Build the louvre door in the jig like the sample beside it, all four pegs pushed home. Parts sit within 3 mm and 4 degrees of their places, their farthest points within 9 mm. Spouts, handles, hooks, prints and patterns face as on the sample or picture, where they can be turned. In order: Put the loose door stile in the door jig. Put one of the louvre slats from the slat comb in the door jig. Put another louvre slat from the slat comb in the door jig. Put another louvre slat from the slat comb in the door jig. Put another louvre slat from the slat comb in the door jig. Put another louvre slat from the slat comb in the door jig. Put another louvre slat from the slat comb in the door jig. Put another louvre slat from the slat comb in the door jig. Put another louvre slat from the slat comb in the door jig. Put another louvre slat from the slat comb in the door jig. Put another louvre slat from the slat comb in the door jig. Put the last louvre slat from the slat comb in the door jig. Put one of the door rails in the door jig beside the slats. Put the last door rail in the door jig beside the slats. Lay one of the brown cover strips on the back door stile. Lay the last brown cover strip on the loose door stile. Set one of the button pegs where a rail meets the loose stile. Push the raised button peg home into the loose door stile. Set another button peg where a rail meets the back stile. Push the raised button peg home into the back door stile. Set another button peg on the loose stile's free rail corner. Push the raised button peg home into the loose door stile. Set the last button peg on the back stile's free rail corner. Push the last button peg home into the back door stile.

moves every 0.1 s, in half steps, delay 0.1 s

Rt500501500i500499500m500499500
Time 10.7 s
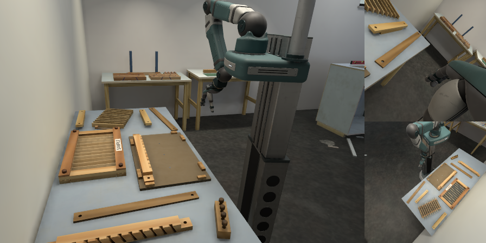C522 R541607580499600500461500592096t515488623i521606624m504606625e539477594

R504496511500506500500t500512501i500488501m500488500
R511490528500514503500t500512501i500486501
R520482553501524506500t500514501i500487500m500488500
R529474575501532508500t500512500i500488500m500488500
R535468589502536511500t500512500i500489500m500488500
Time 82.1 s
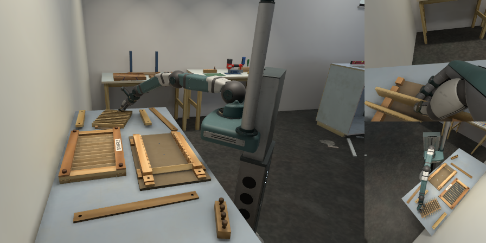C522 R397645655432571481502527596002t515538624i521554625m504555626e498570584

R500472503
R500450503500500500500
R501438498
R509434482497502500500
R520442460494502501500
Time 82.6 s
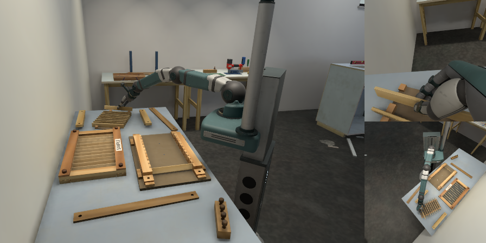C522 R398633654432571481503528596002t515538624i521554625m504556626e499558583

R536462432492504501500
R546484412488506503500t501511497i499493498m500496498
R552498401486508502500t501512496i499492497
R553502400486506502500
R553502400486506502500
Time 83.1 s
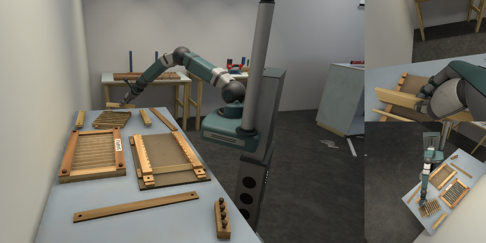C522 R409628633429567479507537593002t515538624i521554626m504555625e503531574

R552502399486506502500m501495498
R552502399486506502500
R550502397487504500500
R550502397487504500500
R550502397487504500500
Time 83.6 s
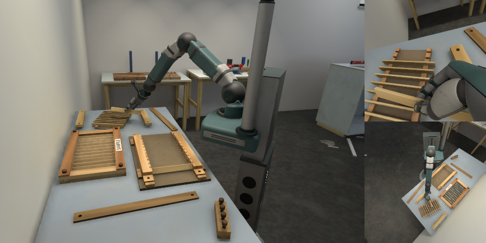C522 R423628608427563475511547588002t515538624i521554626m504555626e509516564

R550502397486504499500
R549502399486502499500
R547502405488502499500
R541502416490500500500
R528500436493500500500
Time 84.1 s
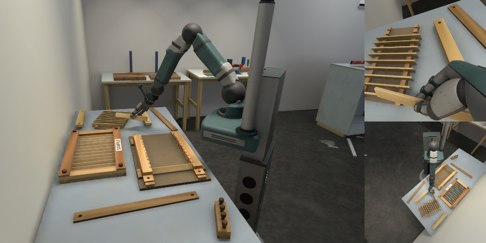C522 R436628584426560470513556582002t515538624i521554626m504555626e514507554

R517500458496500499500t501510497i500493497m500496498
R507500478t501508498i500494498m500497498
R502500491498500499500
hold
hold
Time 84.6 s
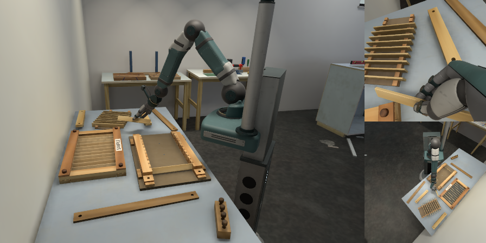C522 R438628578426560469513558580002t515538625i521554626m504555625e515505552

hold
hold
B497500503
B489500513
R501500498 B476500525
R504498495 B463499534
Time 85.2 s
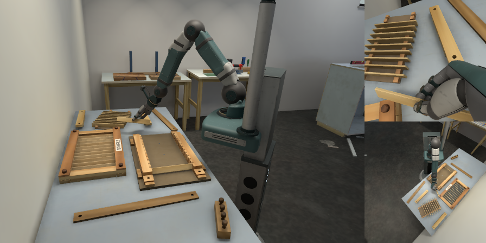C522 R438629572428560466510558581002t515538625i521554626m504555625e517505546

B452499541
B443499551
R501498498 B437498559
B433498567
B433497570
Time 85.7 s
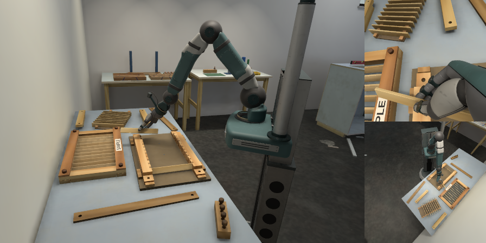C522 R460628528437559450491558581002t515538625i521554626m504555625e541505523

B435498569
R500500500 B440498565
B447499557
B457499549
R497502500500500500500 B468500537
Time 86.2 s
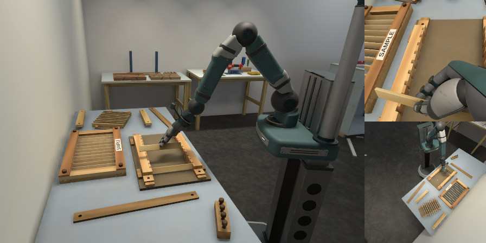C522 R490628492449559438474558577002t515538625i521554626m504555625e569505504

R496502502 B481501523
B492501510
R498502503
R497502500
hold
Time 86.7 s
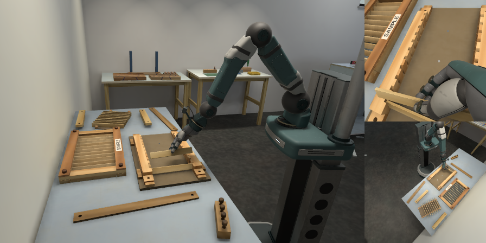C522 R495629487451560436471558576002t515538625i521554626m504555625e574505502

hold
hold
hold
hold
hold
R496504512498504499500 B500500500
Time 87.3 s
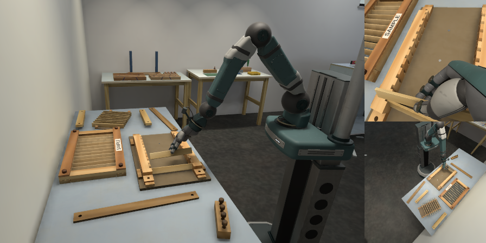C522 R495628486452559436471558576002t515538625i521554626m504555625e574505502

R491510521497510498500
R487520530495514496500
R485526529495514496500
R492526517497510498500
R499522502
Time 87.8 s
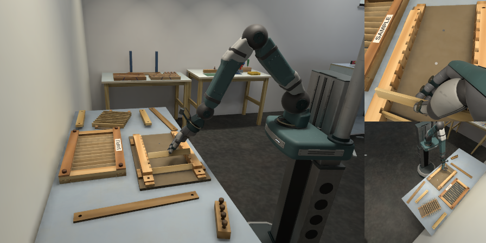C522 R492633492447559438480562576002t515538625i521554626m504555625e570509504

hold
R501504498500500500500
hold
hold
R500502500498502503500
R503504500496504505500
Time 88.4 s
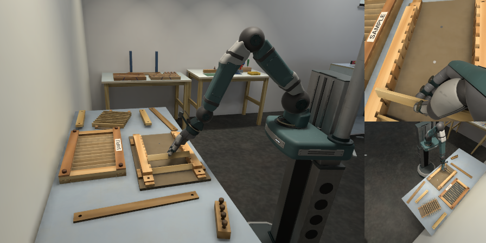C522 R492635491447558438480562576002t515538625i521554626m504555625e569510503

R504508498496504505500
R506512495
R505514494501498498500
R503514492501498496500
R501516488501498496500
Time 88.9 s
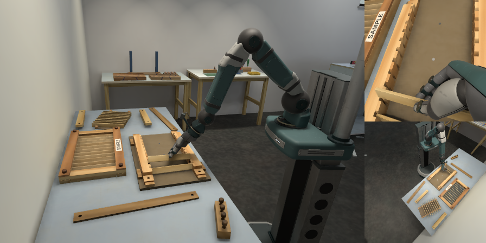C522 R493637490445556438480563575002t515538625i521554626m504555625e567512503

R502520484499498494500
R503524482
R505526484
R504518488498500499500
hold
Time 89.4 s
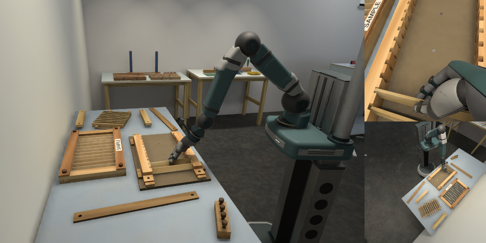C522 R494643487448557437481564574002t515538625i521554626m505555625e564515501

Rt501510496i499493497
Rt502512496i499492497
R501504496500500500500t501509497i499494498m500498499
Rt500503500i500498500m500499500
Rt500499500i500502500m500502500
